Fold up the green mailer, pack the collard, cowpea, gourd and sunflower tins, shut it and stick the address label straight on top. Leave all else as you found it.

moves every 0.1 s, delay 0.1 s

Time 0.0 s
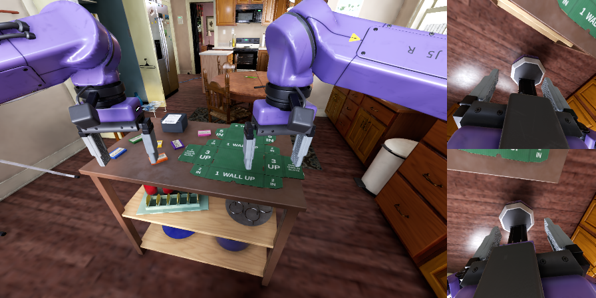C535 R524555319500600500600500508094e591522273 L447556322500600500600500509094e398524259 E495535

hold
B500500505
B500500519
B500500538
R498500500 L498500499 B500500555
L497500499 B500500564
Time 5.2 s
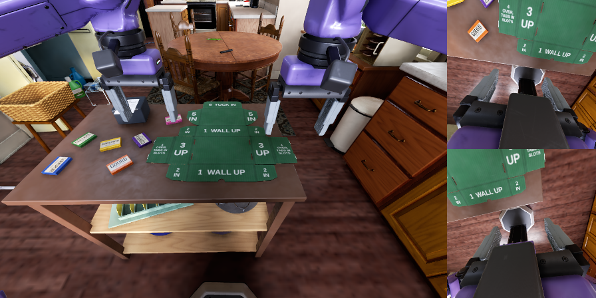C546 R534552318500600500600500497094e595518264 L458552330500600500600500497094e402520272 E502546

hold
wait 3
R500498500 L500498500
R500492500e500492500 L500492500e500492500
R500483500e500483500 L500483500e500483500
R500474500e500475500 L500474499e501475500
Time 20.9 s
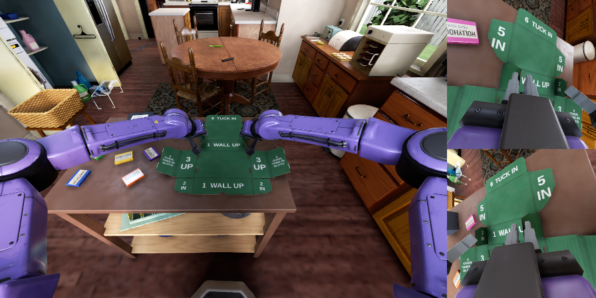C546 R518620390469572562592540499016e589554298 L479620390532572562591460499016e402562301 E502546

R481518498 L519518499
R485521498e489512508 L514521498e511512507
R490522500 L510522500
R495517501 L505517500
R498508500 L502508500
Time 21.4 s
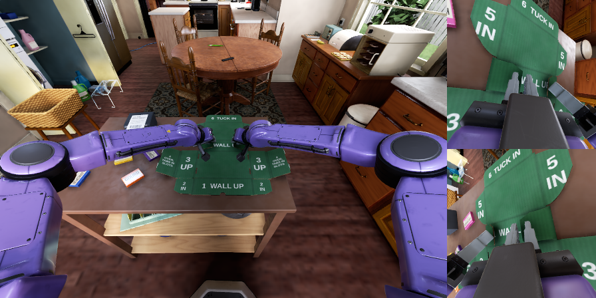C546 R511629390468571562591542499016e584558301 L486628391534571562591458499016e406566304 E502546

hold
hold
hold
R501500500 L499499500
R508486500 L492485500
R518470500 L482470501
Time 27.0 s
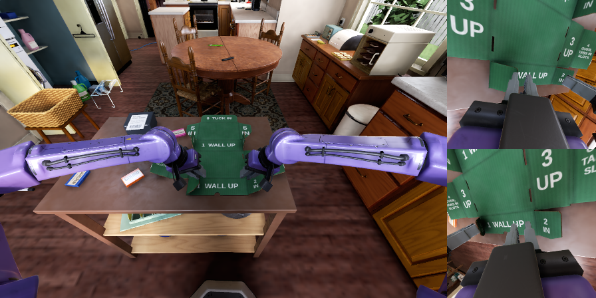C546 R515623338460589521591541499016e605549286 L481622338541589520591458499016e387559289 E502546

R486523501 L514523501500500499500
R490522499 L510522499e507510509
R495515499 L505515499
hold
hold
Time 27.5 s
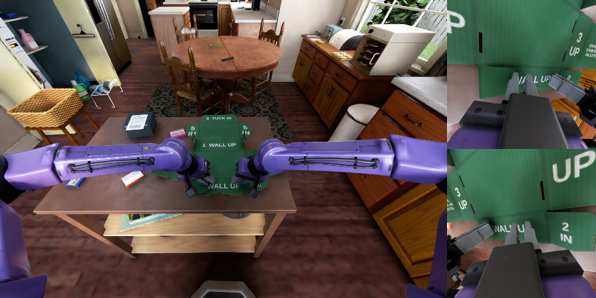C546 R510632338459589521591542499016e601551290 L486631338542588520590457499015e390561292 E502546

hold
hold
R501497500 L499501500
R508483500 L492486500
R518468500 L482471500
R530464500e527495474 L470464500
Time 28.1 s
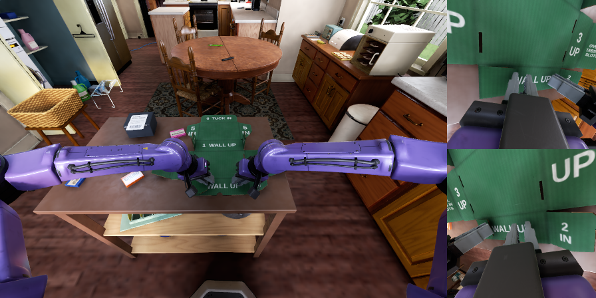C546 R511629337459589521591542499016e604549286 L485628338542589520590457499016e387560289 E502546

R537469499e530502472 L463469499
R537473499 L462472500
R532473500 L467472501
R522479500 L478479500
R512488500 L489488499
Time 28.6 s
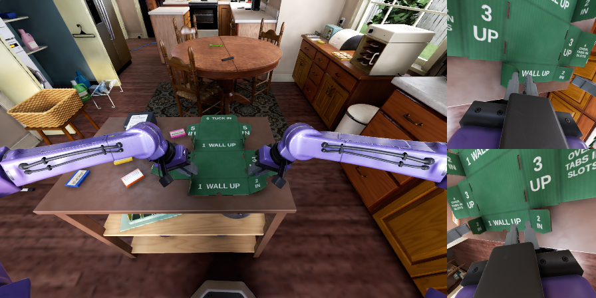C546 R525615337459589521591542499016e614550276 L471615338542588521590457499016e379559279 E502546

L496496500
L499499501
hold
R500500500
hold
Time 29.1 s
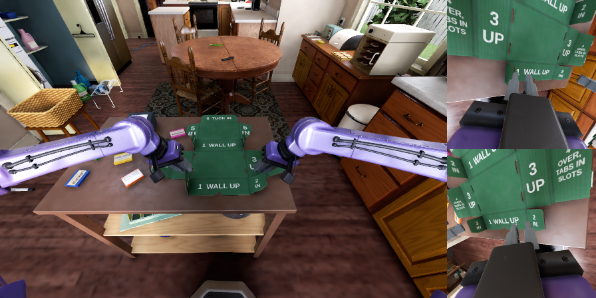C546 R528612337459589521591542499016e615549274 L468612338542589520590457499016e377558277 E502546

R501501500500500499540 L500500500501501501540
R503507502500499496540 L503499504502506503500e505500507
R506516503500498493540 L507498508504513505500e509500513
R506525503500497493518 L509497512505517506500
R504530502500498495500 L509497513506519507500
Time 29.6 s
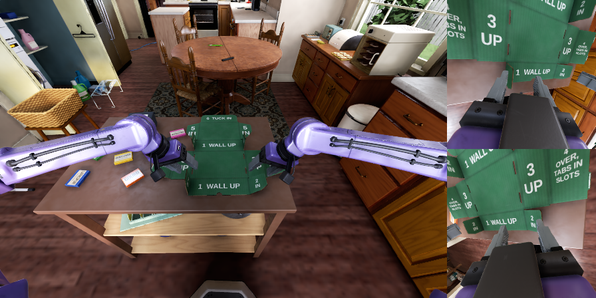C546 R530616338464591520593537501074e614549277 L469612340540590519592461489056e380558281 E502546

R502522501 L509497512506519507500
L509497512506519507500
L509497512505519507500
L509497512505519507500
L509498512506519507500
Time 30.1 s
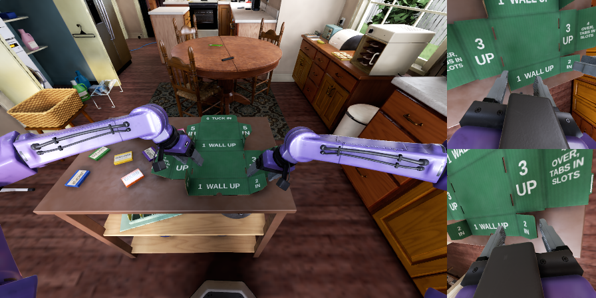C546 R530623339466592520594534502074e613550278 L473610346535592515587474458056e387556288 E502546

L510498512506519507500e515501514
L509500512506519507500
L510501512505519506500
L509504511505519506500
L510506510504519505500
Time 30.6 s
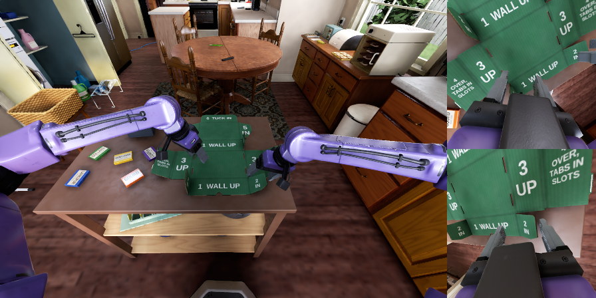C546 R530623339466592520594534502074e613550278 L477610351530594514574486434056e393556293 E502546

L510510508504520505500
L510514508503520504500
L511518507503520504500e514513512
L511520506502520503500e514515512
L511522505502520503500e515516512
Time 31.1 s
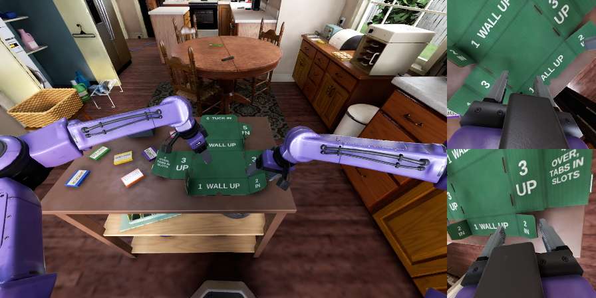C546 R530623339466592520594534502074e613550278 L482615355527596510551495414056e400559299 E502546

L510523505501520503500
L511523505501521503500
L511523505501521503500
L511523506502521503500
L510522505502519503500
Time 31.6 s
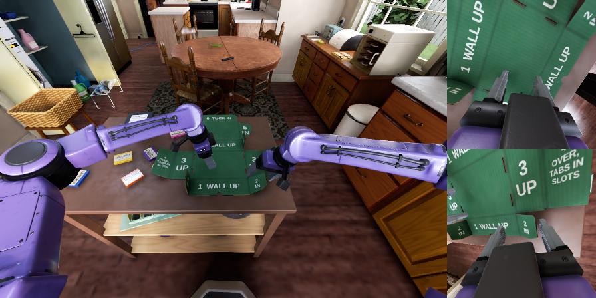C546 R530623339466592520594534502074e613550278 L487625357524597503520498402056e408565304 E502546

L507521503501513502500e511514505
L503518502e506513503
L500517500
L499516500
L500514499
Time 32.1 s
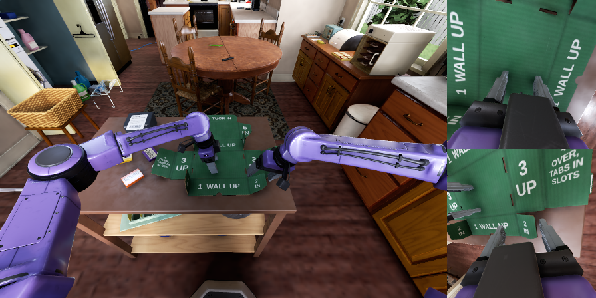C546 R530623339466592520594534502074e613550278 L490634359522598500502500400055e413571306 E502546

hold
hold
hold
hold
R500501503
R500502504
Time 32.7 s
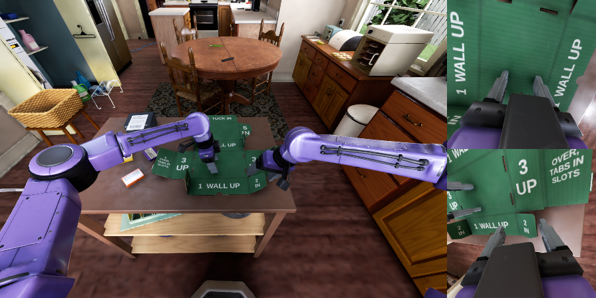C546 R530623339466592520594534502074e613550279 L490634360522598501502500400055e413571307 E502546

hold
hold
hold
R500505502
R499509503e500505503
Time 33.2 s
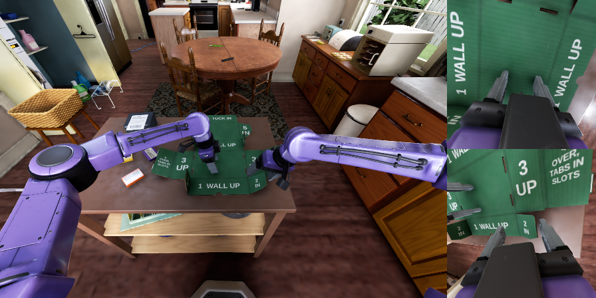C546 R530623339466592520594534502074e613550279 L490634360522598501502500400055e413571307 E502546

R496509502e499505504
R493505502 L500514499
R490498502
R487492502
R485487502
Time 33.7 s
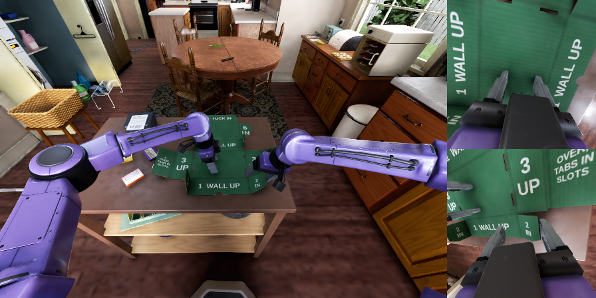C546 R527624340466592520594534502074e611551281 L489634360522598501502500400055e413571307 E502546

R482486502
R480487502
R479490501500500500460
R483497501500500498460
R488504502500500497460
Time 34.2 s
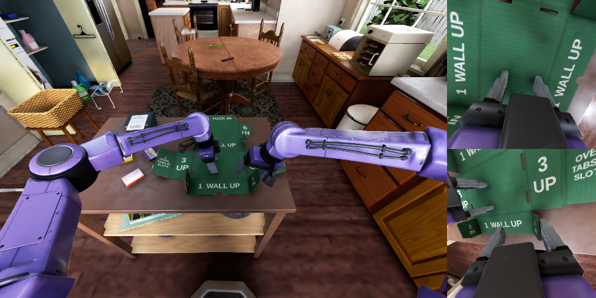C546 R519619339467592520594533502044e605546285 L490634360522598501502500400055e413571307 E502546

R490507502500500503472e498506505
R488508502500500509500e507515502
R483510501499500510500
R480513502499500507500
R478518502
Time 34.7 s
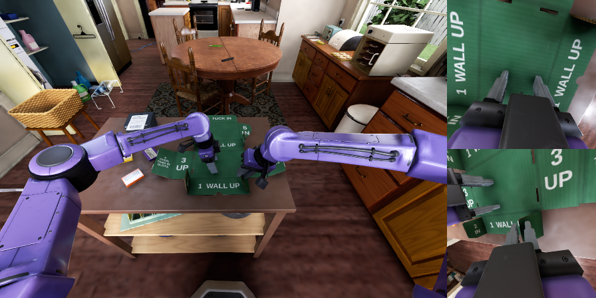C546 R513621339460590520592540502016e604549287 L489634360521598501502500400055e412571307 E502546

R481521502
R486524501
R491523501
R495517501
hold
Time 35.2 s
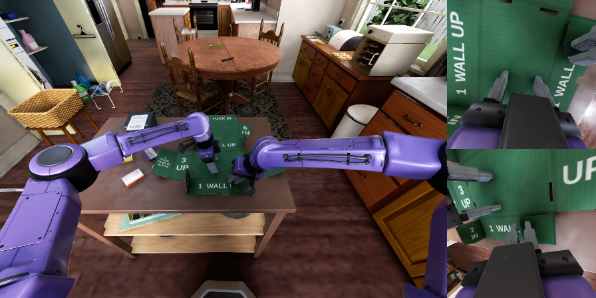C546 R506631339459589520591542502016e598551292 L489634360522598501502500400055e413571307 E502546

hold
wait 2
R501501502
R508486502e511499492
R518471502e520496484
R530465503
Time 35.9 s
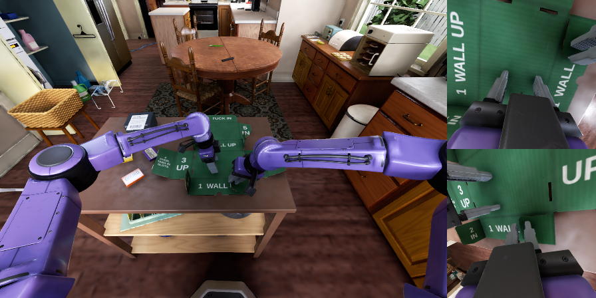C546 R509626339459589520591542502016e601550290 L490634359522598501502500400055e413571307 E502546

R537471502
R537473503
R532473503
R522480502
R512489502
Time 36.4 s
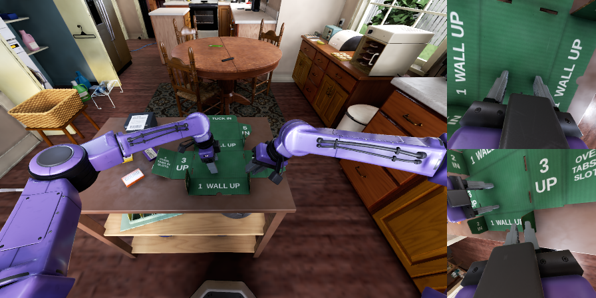C546 R523614340458589520591542502016e611549281 L489634360522598501502500400055e413571307 E502546

hold
hold
hold
hold
R499503494499500494484e495495503 L500517500
R498504486499500487500e488486505 L500519500
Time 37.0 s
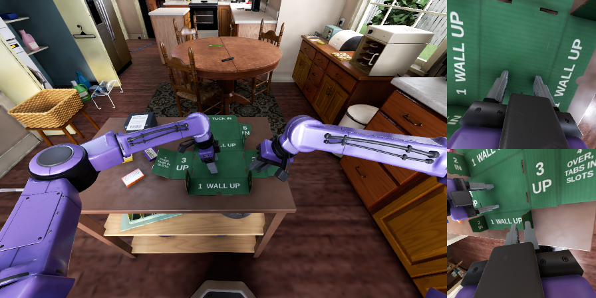C546 R525612340459589520591542502016e612549278 L490634360522598501502500400055e413571307 E502546

R497505481499500482500
R497505481499500481500
R497505482498500481500
R498507481498499482500
R499513484498499483500
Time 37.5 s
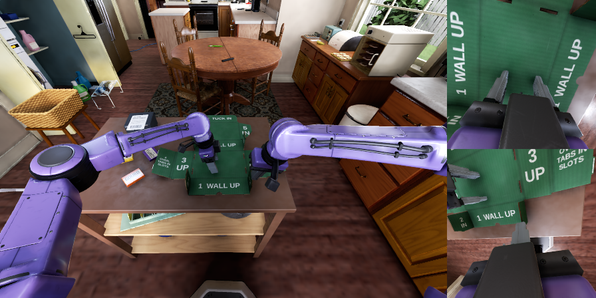C546 R524614331481596519598519501000e604540282 L490634360522598501502500400055e413571308 E502546

R499520486499500486500
R499517493499500491500e483495509
hold
hold
hold
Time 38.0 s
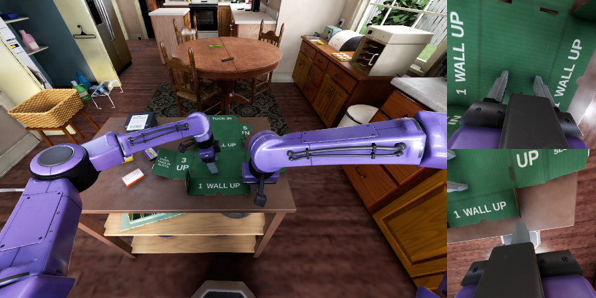C546 R523619325500598518600500502000e595534285 L490634360522598501502500400055e413571308 E502546

R500502503
hold
hold
R500502503
R500503504
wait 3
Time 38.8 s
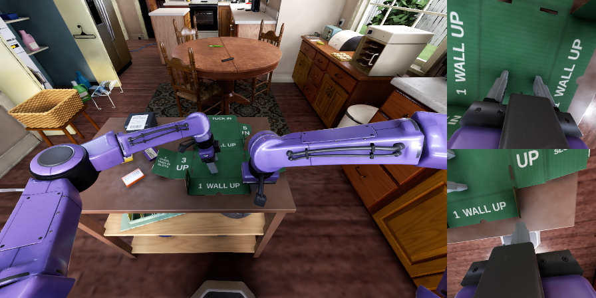C546 R523619325500598518600500502000e594534285 L490634360522598501502500400055e413571308 E502546

R500504507
R500506511
R499505514
R499501514
R499495517
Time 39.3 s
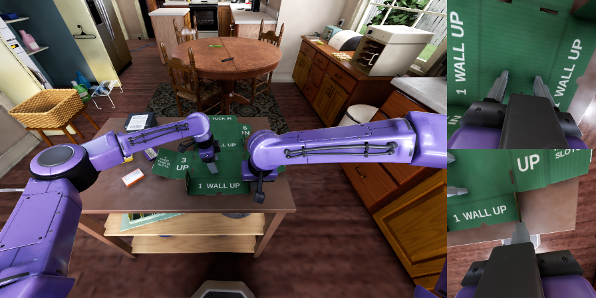C546 R523620328500598518600500502000e593535287 L490634360522598501502500400055e413571308 E502546

R500492521
R500491527
R500493530e495505506
R500496532e494507509
R500499534e493509510
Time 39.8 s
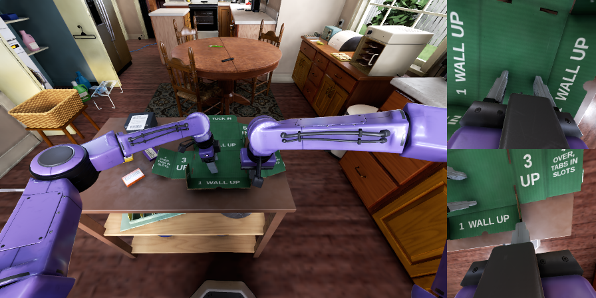C546 R523616337500598517600500502000e592535288 L490634360522598501502500400055e413571308 E502546

R500502534498500500500
R500505534496500500500
R500507534495500500500
R500509534495500500500
R500513533496500500500
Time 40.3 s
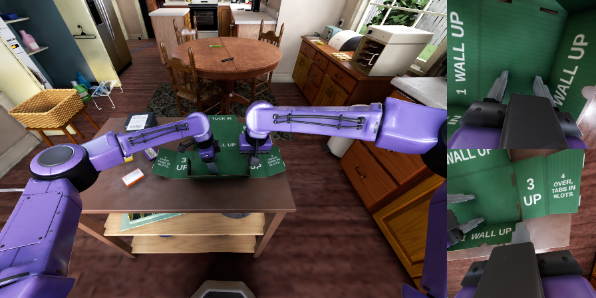C546 R522615350500599513600500502000e587539293 L490634360522598501502500400055e413571308 E502546

R500515530496500500500e486518515
R500514523
R500513517
hold
R500509508
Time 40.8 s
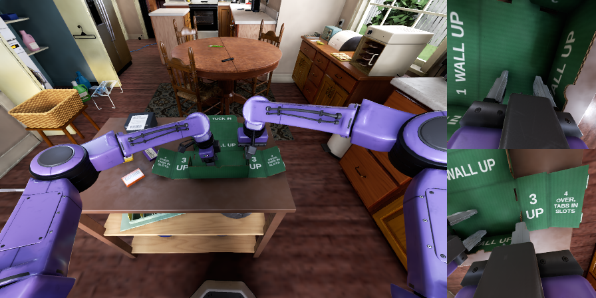C545 R522618360500600508600500502000e581545299 L489634361522598501502501400055e413571308 E502546

hold
hold
hold
R501488510502500500500 L500514500
R503471518505500500500 L501509499
R505470532512500500500e501491496 L509508497
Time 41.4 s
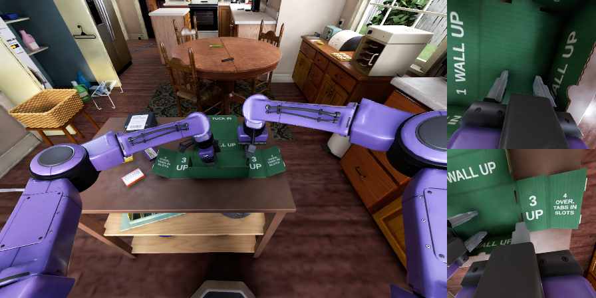C546 R523616361500600509600500502000e581545298 L490634360521598501502500400055e413571308 E502546

R508485543517500500500e502501500 L519508494
R510499551521500500500e501508504 L528508492
R511504555522500501500e500509504 L529510492
R511505556523500501500e499510505 L520514495
R510504555523500501500e498511506 L509518497500500499500
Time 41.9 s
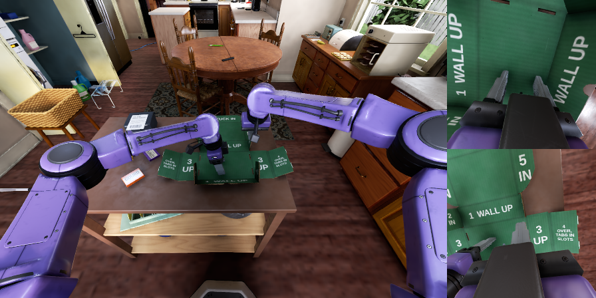C546 R526610380499593536600500502000e580544298 L498634357521598501502500400056e418570308 E502546

R510505553522500500500e496511506 L503519499
R509505549520500500500e495512506 L502519499
R507505536514500501500
R504504522508500501500
hold
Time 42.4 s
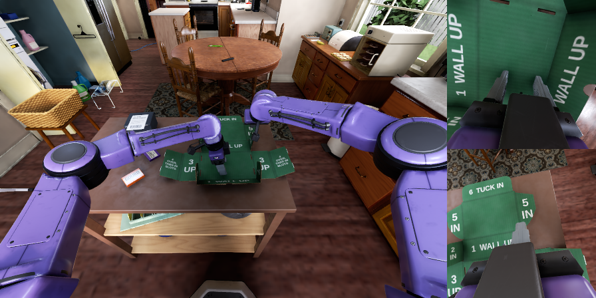C546 R530611400499579561600500501000e579549301 L498634357521598501502500400056e419570309 E502546

hold
R501502503501500500500
hold
R501503503
hold
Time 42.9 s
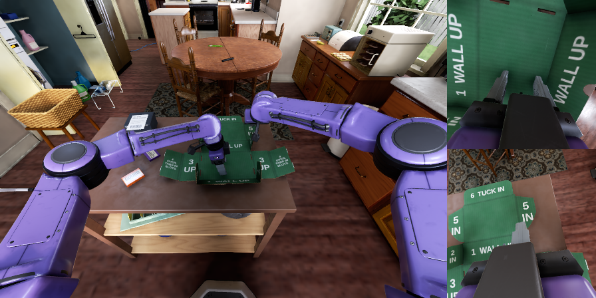C546 R530611401499577563600500502000e579550301 L498634358521598501502500400056e419570309 E502546

hold
hold
R501503503
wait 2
R499514505499499500500
R497523506499498500500
R497525502
R499518496
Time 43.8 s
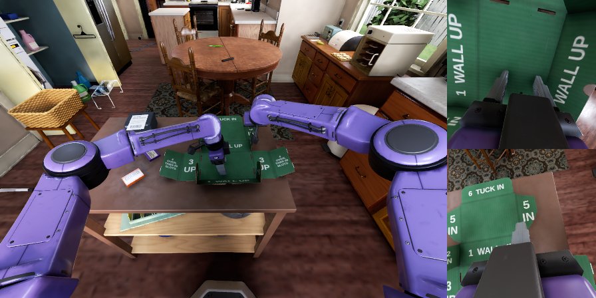C546 R529617402498578563600500503000e578552302 L498634357521598501502500400056e419570309 E502546

R501508491
R501502489
R501497487496500500500
R500496483492500500500e509494495
R501496479489500500500
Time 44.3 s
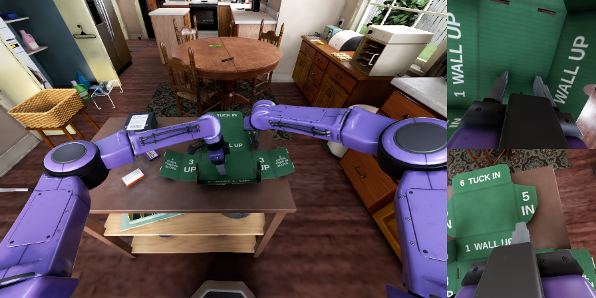C546 R530616397498579562600500503000e580549301 L498634358521598501502500400056e419570309 E502546

R501496475487500499500
R501499471486499499500
R501503468485499499500
R502508468485500500500
R502513468486500500500e509499496
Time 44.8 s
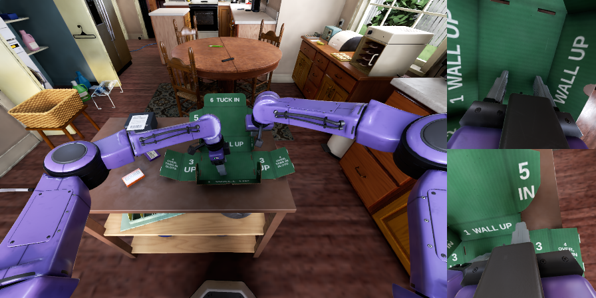C546 R530612385498588547600500504000e584545298 L499634358521598501501500400056e419571310 E502546

R502517471489500500500
R502519475
R502519480
R501519484
R501517489
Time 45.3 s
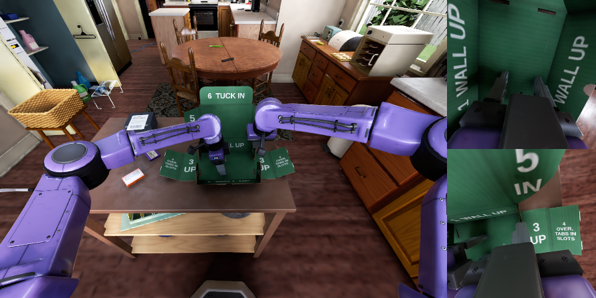C546 R530617372498592538600500504000e588543295 L498634358521598501501500400056e419571310 E502546

R501515492
R501512496
hold
hold
hold
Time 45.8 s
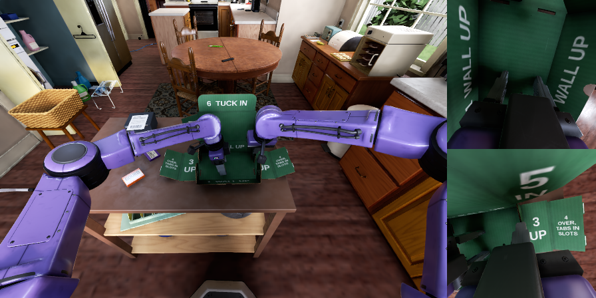C546 R530619368498592538600500504000e590543294 L499634358521598501501500400056e419571310 E502546

L498497498499500500462
L494474496e489487496
L490452495e484477493
L485438494501499500500e482471491
L474446489500499503500e478471488
L462458484500499506500e472473484
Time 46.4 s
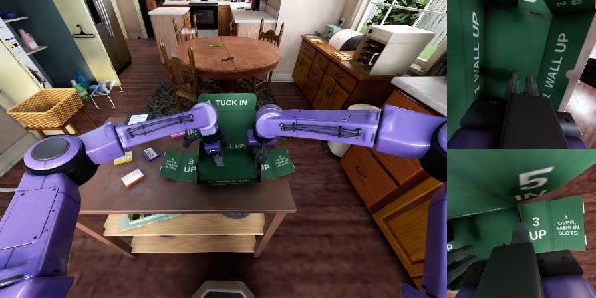C546 R530619368498592538600500504000e590542293 L494618354521598501501501400018e413561306 E502546

L451475479499499508500e465480480
L449487478499500509500e466485479
L462496483499500507500e476492485
L478499491499500505500e488496492
hold
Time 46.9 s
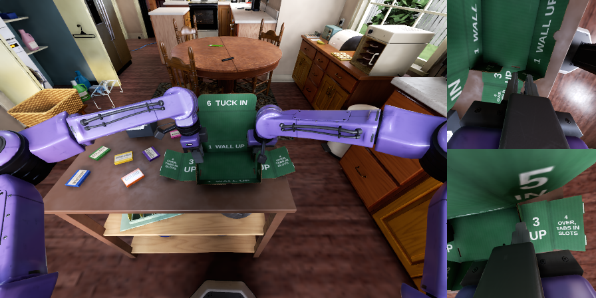C546 R531619368499592538600500503000e590542293 L476609346511599501502501400018e401555299 E502546

hold
hold
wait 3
L500502502
hold
hold
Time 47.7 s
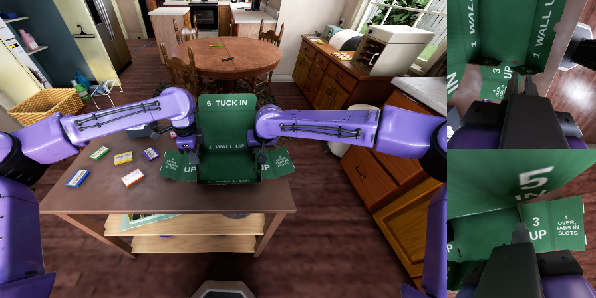C546 R530619368498592538600500503000e590542293 L474609345509600500502500400018e400555298 E502546

hold
L501511502500499500500
L502519502
L502521503
L501514505500499500500
L500509511
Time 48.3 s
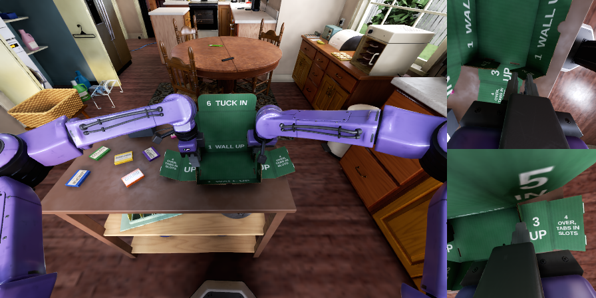C546 R530619368498592538600500503000e590542293 L475614346509600501503501400018e400557299 E502546

L499510517
L499511521
L499512522e510510508
L499514521
L499515521
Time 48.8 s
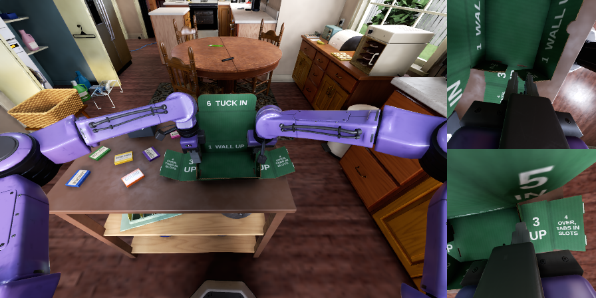C546 R530619368498592538600500504000e590542293 L475615354509600501504500400018e404559302 E502546

L499516519
L499516517
L499517512
L499517506
L499518502
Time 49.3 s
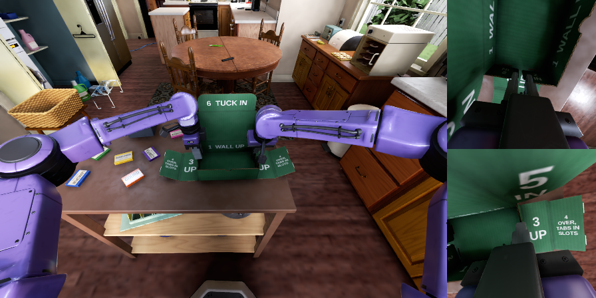C546 R530619368498592538600500504000e590542293 L474620361509600501504500400017e408562304 E502546

L499521501
L499522500
hold
hold
R503488504499500501500e505498496
